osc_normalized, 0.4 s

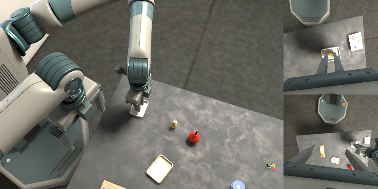R 520 46 289, 0 0 -100, 0 100 0, 128. L 534 294 31, 0 0 -100, -16 99 0, 21. Camera 802 -94 946, -27 42 -87, 84 55 0

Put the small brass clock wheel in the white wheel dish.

[0.000, 0.000, 0.000, 0.000, 0.000, 0.000, -1.00, -0.001, 0.001, -0.043, 0.000, 0.000, 0.000, 0.73]
